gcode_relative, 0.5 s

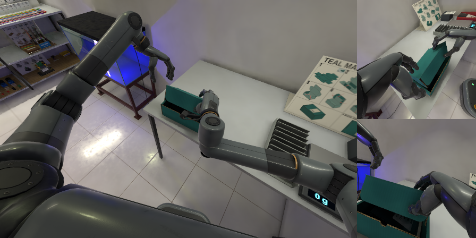R 558 26 940, 55 35 -76, 83 -30 47, 49, tips 18 16 124, 27 80 125, 6 83 125, -16 81 121. L 610 206 1004, -33 -13 -94, -62 77 11, 59, tips 17 -9 123, 27 -84 125, 6 -84 124, -16 -84 121. Base. Camera 122 17 1379, 59 14 -79, 23 -97 0

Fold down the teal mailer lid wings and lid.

T1 G91 G1 X-5.4 Y1.8 Z-7.3 A-1.4 B-4.3 C-0.1 S43.7
T1 M100 (thumb) 0.0 -1.1 -0.1
T1 M100 (index) -0.5 0.1 0.0
T1 M100 (middle) 0.0 -2.3 0.0
T1 M100 (ring) 0.1 1.5 0.2
T2 G91 G1 X-6.7 Y-16.5 Z-12.8 A1.0 B1.0 C-3.3 S59.9
T2 M100 (ring) -0.1 -0.9 0.0
